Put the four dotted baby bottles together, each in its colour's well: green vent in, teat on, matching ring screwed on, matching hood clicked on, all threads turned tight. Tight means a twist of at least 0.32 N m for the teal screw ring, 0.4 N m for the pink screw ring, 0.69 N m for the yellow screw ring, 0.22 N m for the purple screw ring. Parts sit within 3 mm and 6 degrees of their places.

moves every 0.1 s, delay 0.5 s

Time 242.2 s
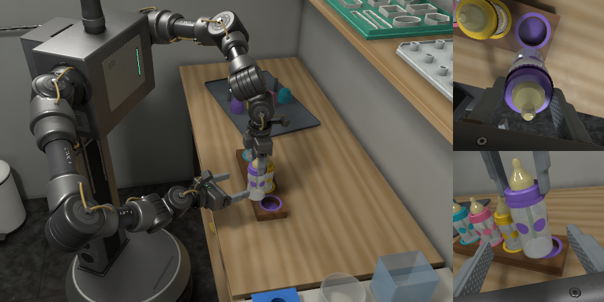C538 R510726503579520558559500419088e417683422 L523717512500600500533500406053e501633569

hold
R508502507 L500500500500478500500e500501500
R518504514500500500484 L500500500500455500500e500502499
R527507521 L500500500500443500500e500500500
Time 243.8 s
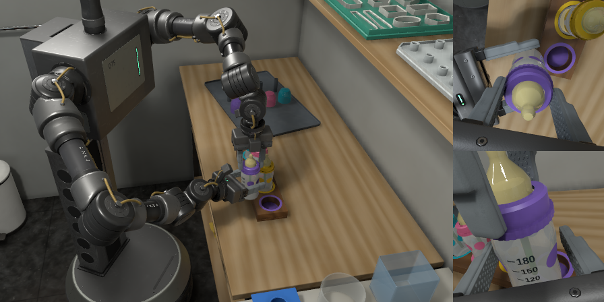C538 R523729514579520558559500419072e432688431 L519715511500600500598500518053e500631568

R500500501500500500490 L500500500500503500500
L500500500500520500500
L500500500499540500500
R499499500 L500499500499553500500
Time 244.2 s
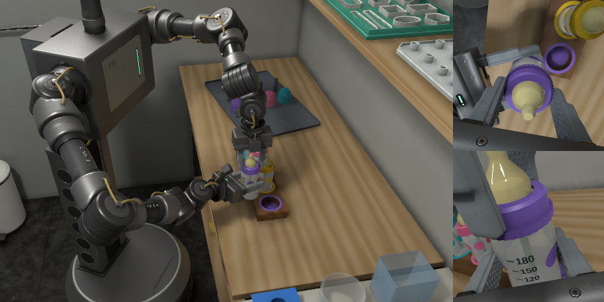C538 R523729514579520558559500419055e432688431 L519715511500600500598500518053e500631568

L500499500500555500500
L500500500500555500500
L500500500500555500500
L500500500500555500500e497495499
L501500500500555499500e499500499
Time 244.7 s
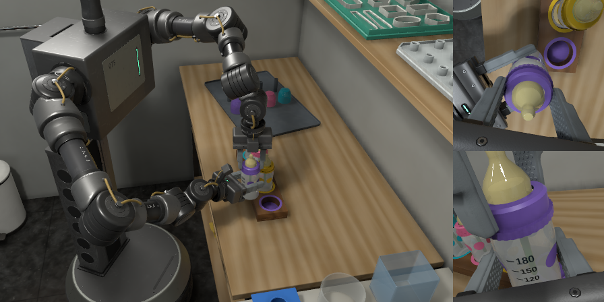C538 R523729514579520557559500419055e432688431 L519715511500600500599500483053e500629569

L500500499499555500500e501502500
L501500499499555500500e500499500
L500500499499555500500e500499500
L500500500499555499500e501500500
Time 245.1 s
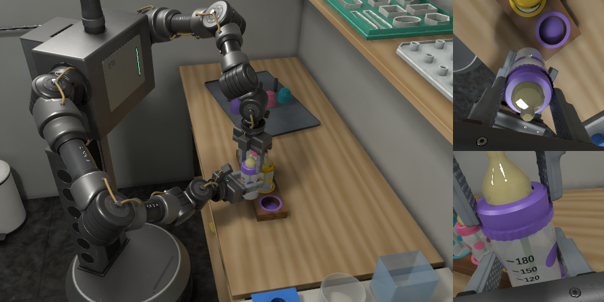C538 R523729514579520557559500419055e432688431 L519715511500600500560500420053e498625568

L500500500499555499500e501501499
L500500500500555500500e501502500
R500500501 L500500499500556500500
L500500499499555500500e500499500
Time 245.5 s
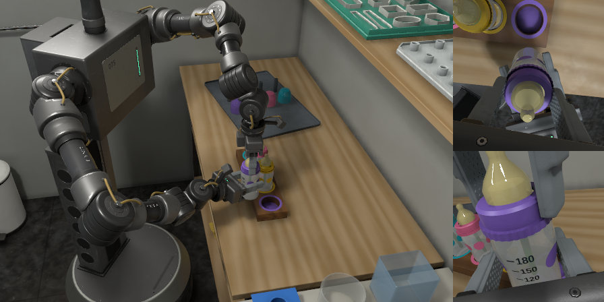C538 R523729514579520557559500419055e432688431 L519715511500600500498500400053e498625568

L500500499499555500500e501501500
L499500500499555500500e503502502
L500500500499555500500e502501501
L500500500499554500500e501500500
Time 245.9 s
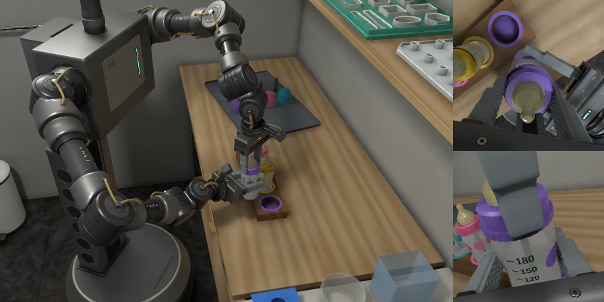C538 R523729514579520557559500419055e432688431 L519715511500600500429500429053e498626568

L500500500499546500500e501501499
L499500500499538500500
L499500500500534500500e501501501
L499500500500532500500
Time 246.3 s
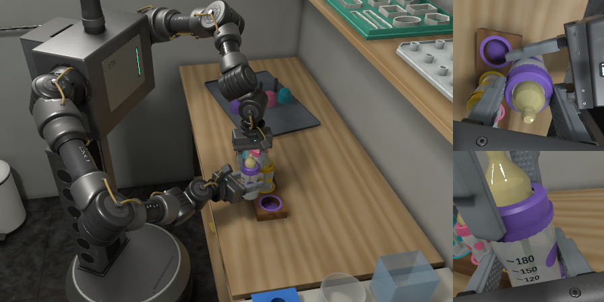C538 R523729514579520557559500419055e432688431 L519716511500600500400500506053e498626568

L500500500500521500500
hold
L499500500500505500500
L499500500500505500500
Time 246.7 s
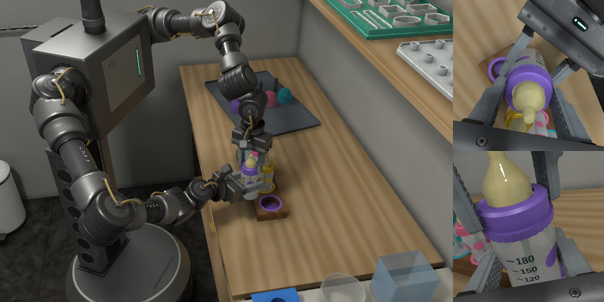C538 R523729514580520557558500419055e432688431 L519716511500600500418500557053e498625568

hold
hold
hold
hold
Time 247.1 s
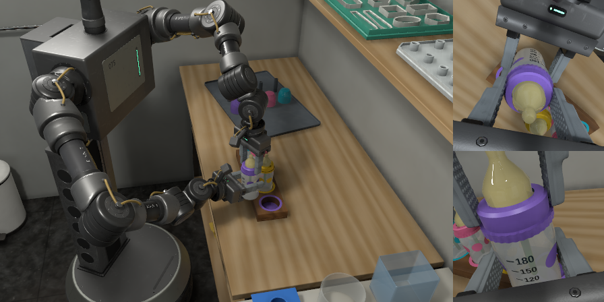C538 R524729514581520555556500417055e432689431 L519716511500600500436500577053e497625568

R499499502
R498498502
hold
hold
R499499502 L501500500499503500500
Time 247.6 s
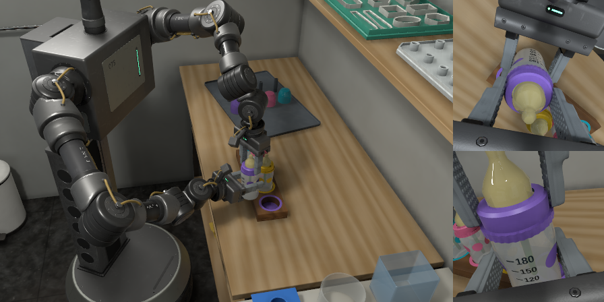C538 R523729514581520556557500418055e432689431 L519716511500600500438500578053e497625568

hold
R499499502500497500533
hold
hold
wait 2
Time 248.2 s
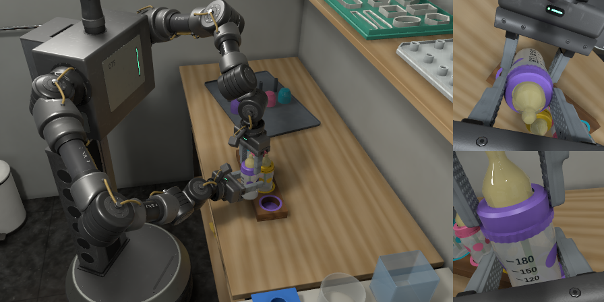C538 R523729514581520555557500418055e432688431 L518716511500600500438500578053e497625568

L500500501500499500500
R494498496 L500500501500486500500
R483496489 L500500500500465500500
R472493481 L500499499501448500500
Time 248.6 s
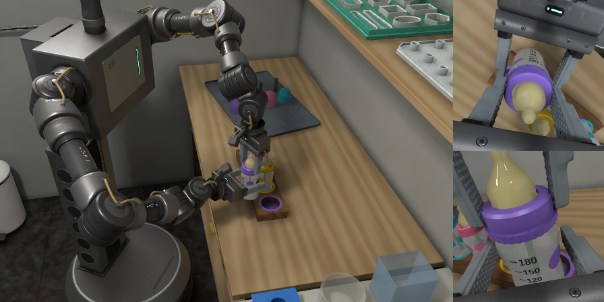C538 R523729515580520557558500419088e432688431 L519716511500600500440500580053e498625568

R464492476 L500499499501441500500
R464492478 L501499500500452500500
R468494485 L506499503500472500500
R471496494e477492490 L511500504500482500500
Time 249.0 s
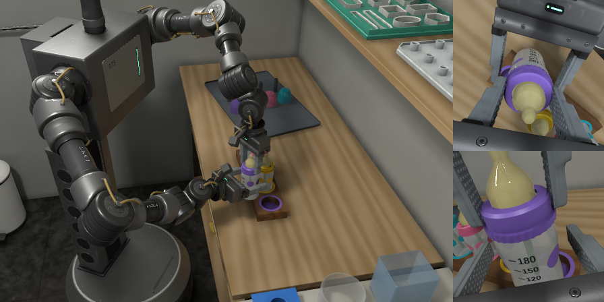C538 R522729514579520558559500419088e431687430 L519716511500600499435500576053e498625568

R470498501 L513504505500477500500
R472499503501499500500 L513507504500469500500
R477500502 L512508503500465500500e503508501
R486500501 L511506502500465499500e501504500
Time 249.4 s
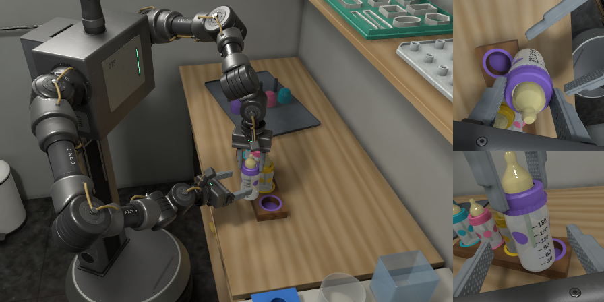C538 R508726504579520557559500419088e415683421 L519716510500600500401500511053e500631568

L510506503500465499500e501506499
L510507504500464500500e502510499
L511507504500464500500e501507499
L511507503500465500500e500507498
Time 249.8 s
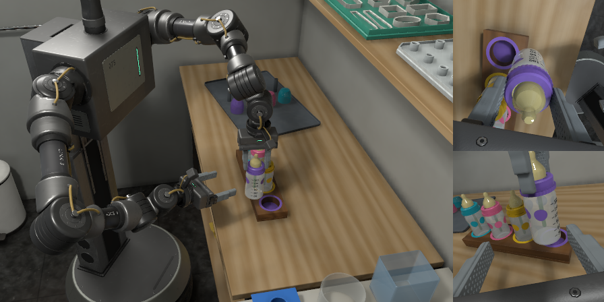C538 R498725504579520558559500419088e409682419 L523717512500600500402500482053e501634568

L510507503500465500500e500508498
L510507503500465500500e500509498
L512507503500464500500e499509497
L513508504500471500500e499510497
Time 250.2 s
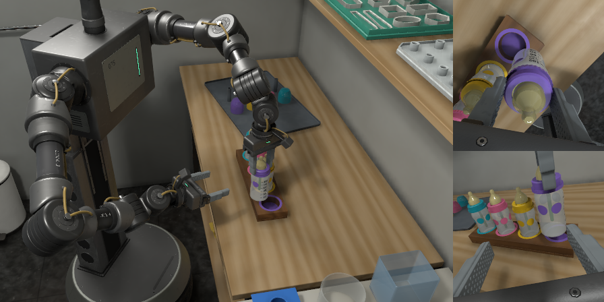C538 R495725504579520558559501419088e407682418 L528720513500600500422500438053e502637568

L513509504500482499500e500509498
L509507503500492499500e500506499
L505503501
hold
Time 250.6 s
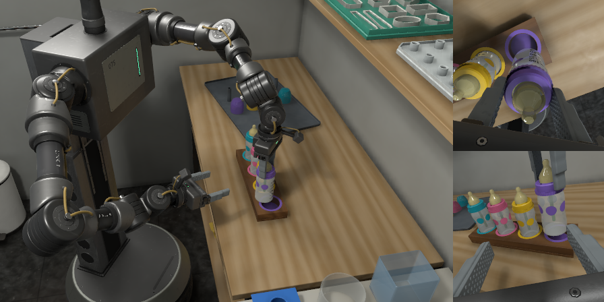C538 R495725504579520558559501420088e407682418 L532723515500600500461500408053e502640568

hold
hold
L500506501
L501513501
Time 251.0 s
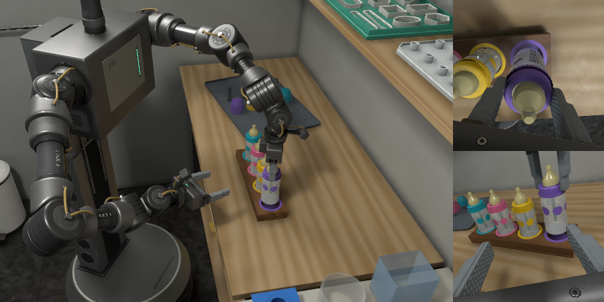C538 R495725504579520558559501420088e407682418 L537726516500600500488500401053e502643567

L500517500
L500517499
L500516500
L500513501
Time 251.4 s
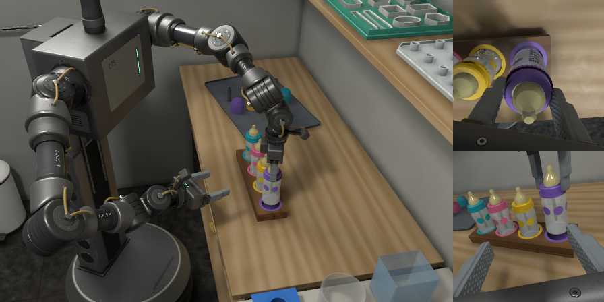C538 R495725504579520558559501420088e407682418 L537727516501600500489500401053e502644566

L500507500
L500503500500500501514
hold
L500500500500500500500
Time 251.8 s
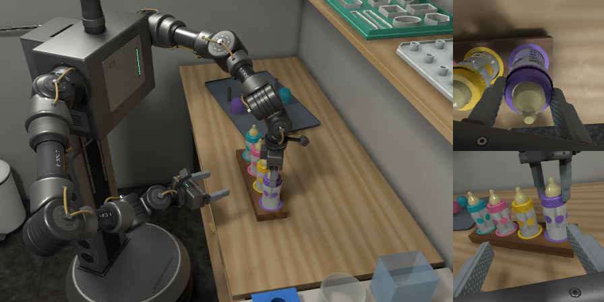C538 R495725504579520558559501420088e407682418 L537733516500600500489500401053e501648566

hold
hold
hold
L500488500
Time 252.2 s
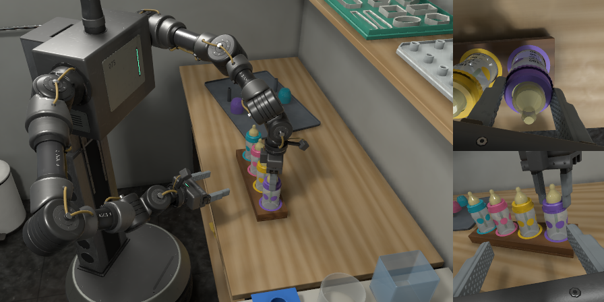C538 R495725504579520558559501420088e407682418 L537736516500600500489500401061e501650565

L500475500500500500511
L500461501
L500457503
L501461509
L502472518
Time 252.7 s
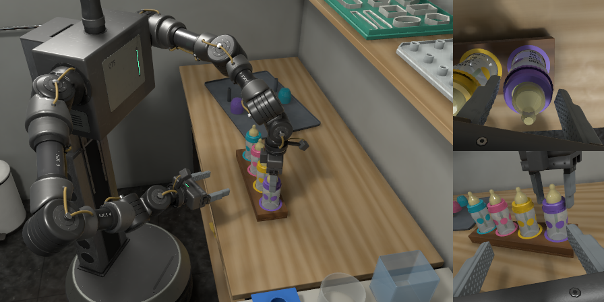C538 R495725504579520558559501420088e407682418 L537736516500600500489500401067e501651565

L504484533500501500500e526472542
L505493545e531475554
L505500555500501501500
L505504559500502501500
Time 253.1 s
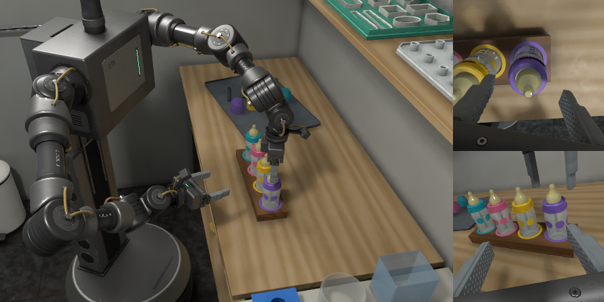C538 R495725504579520558559501420088e407682418 L537721517500600500489500401078e502639568

L506507559
L506508559500502500500
L506509558500502500500
L506510558
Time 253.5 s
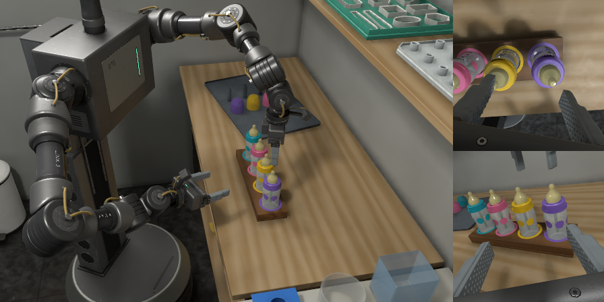C538 R495725504579520558559501420088e407682418 L538715528501600500488500401078e509631581

L506511559500502501500e508500553
L506511559
L506511558501502500500
L505512558501502500500
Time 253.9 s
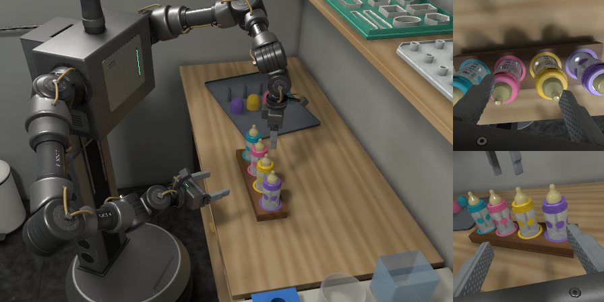C538 R495725504579520558559501420088e407682418 L540718551500600500486500401078e519629606

L505512558500502500500
L506511559500502500500
L506512558500502500500
L506512557500502500500
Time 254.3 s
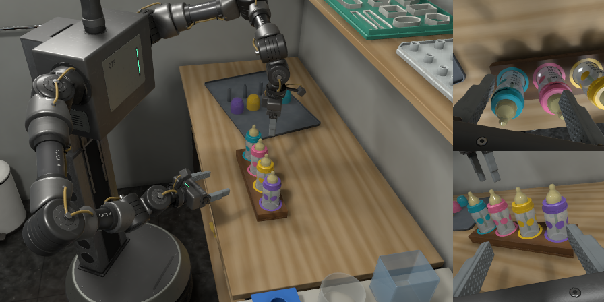C538 R495725504579520558559501420088e407682418 L542722577500600499483499401078e522630633

L506512558501502500500
L507512558501502500500
L506512557
L506512558500502500500
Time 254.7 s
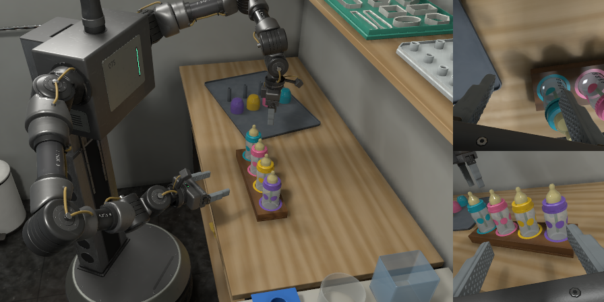C538 R495725504579520558559501420088e407682418 L543726598500600499480500402078e520632649

L506512558
L506512558500502500500
L506512558e481516532
L506512557500502500500e480518531
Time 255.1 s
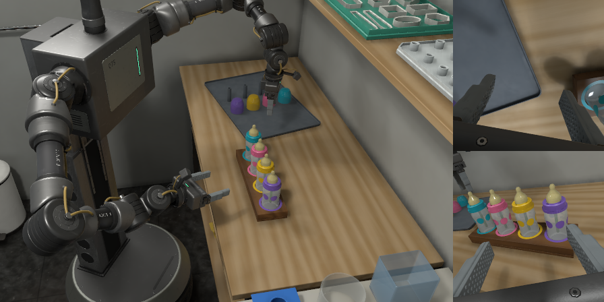C538 R495725504579520558559501420088e407682418 L544731621500600500477500403078e515636667

L506513557
L506513557
L506512554501501500500
L505510547e488510515
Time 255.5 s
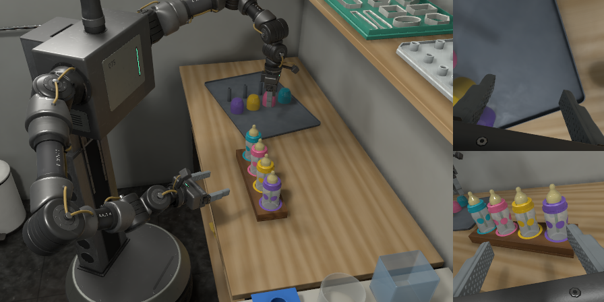C538 R495725504579520558559501420088e407682418 L546736644500600499475499403078e507640683

L504507536501501499500
L502505525
L502502511
hold
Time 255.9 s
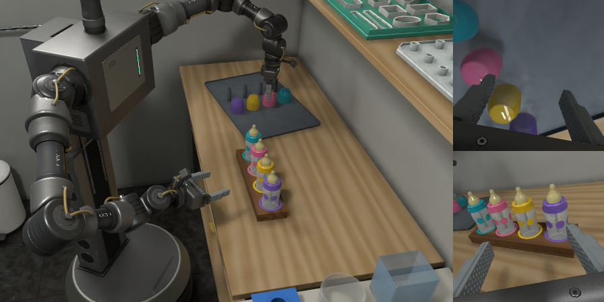C538 R495725504579520558559501420088e407682418 L547741667500600499473499404078e499647693

hold
hold
hold
hold
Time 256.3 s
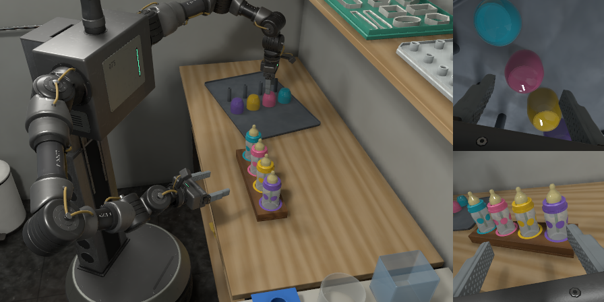C538 R495725504579520558559501420088e407682418 L548745682500600500472500404078e495650697

L500510500
L500520499
L500528500e505517496
L500530500
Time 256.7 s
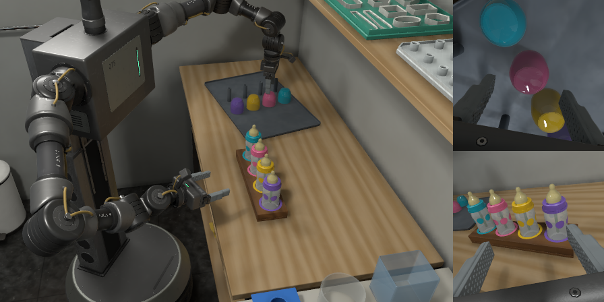C538 R495725504579520558559501420088e407682418 L549745683500600500472500404078e495650697

L500526501
L500517500
R499500500 L500509499
hold
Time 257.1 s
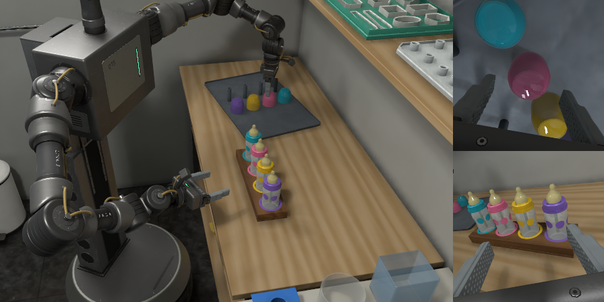C538 R495725504579520558559501420088e407682418 L548750683500600500472500404078e496652697

L500500500
L499499501500500500474
hold
L500500500
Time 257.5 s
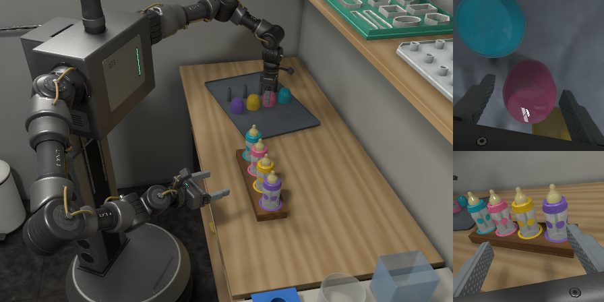C538 R495725504579520558559501420088e407682418 L549759683500600500472500404078e498657695

hold
hold
hold
hold
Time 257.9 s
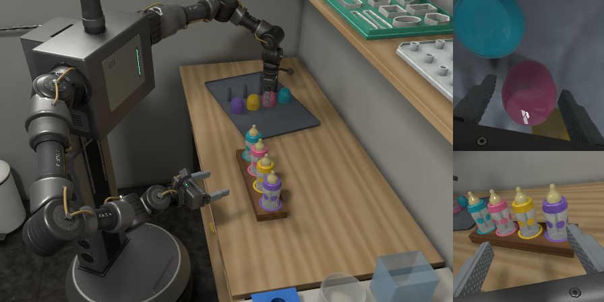C538 R495725504579520558559501420088e407682418 L549760683500600500472500404068e498658695

L500488500500500500497
L500476499
L499461495
L497455489
L495456475
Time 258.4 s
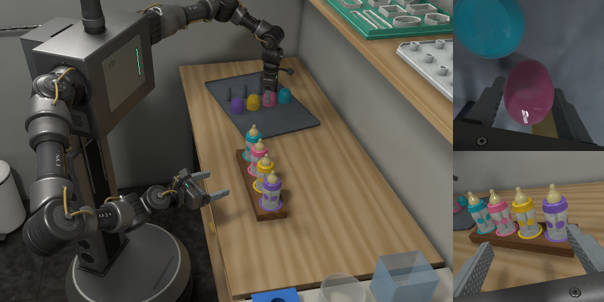C538 R495725504579520558559501420088e407682418 L549760683500600500472500404054e498658695

L493462462500501501500
L491469451e508484491
L490474447e512483486
L488478444e515480481
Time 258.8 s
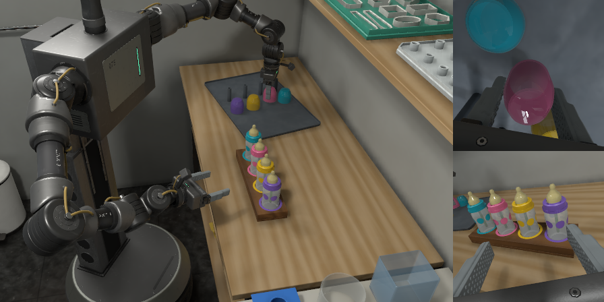C538 R495725504579520558559501420088e407682418 L549751683500600500472500404054e496654697

L488481443500501500500e517481477
L488483442e518478473
L489484442e519481470
L489485442e520483466
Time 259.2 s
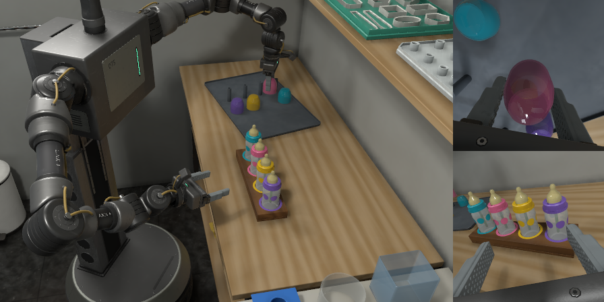C538 R495725504579520558559501420088e407682418 L547736670500600500471500404054e496648696

L489486442e520485462
L488487442499501501500e518479458
L488487441e516478456
L488487442
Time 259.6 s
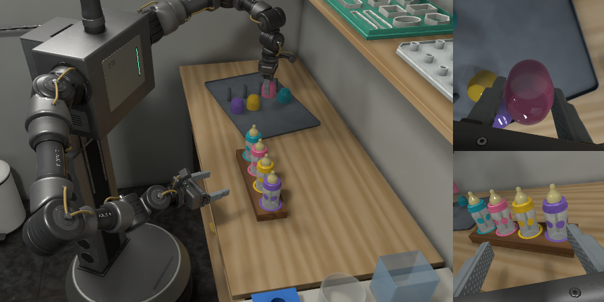C538 R495725504579520558559501420088e407682418 L543728647501600500471500404054e503640688

L488487441
L488488442
L489489441500501500500
L489490442
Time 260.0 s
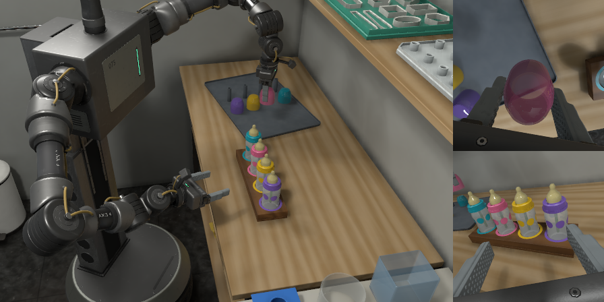C538 R495725504579520558559501420088e407682418 L539722624500600500470500405054e511633673

L488490441e504490446
L488491442
L488493442e496488443
L489498448e494491449
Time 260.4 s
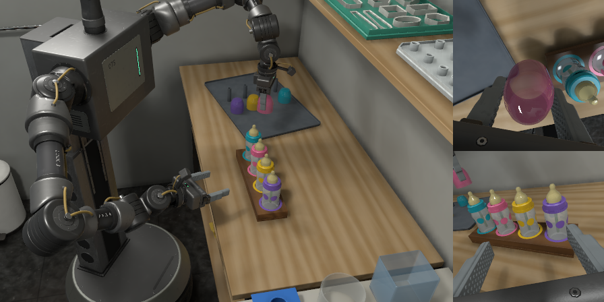C538 R495725504579520558559501419088e407682418 L536717600500600500470500405054e517627655

L492503459e494495459
L495509475
L498512488
L500510497
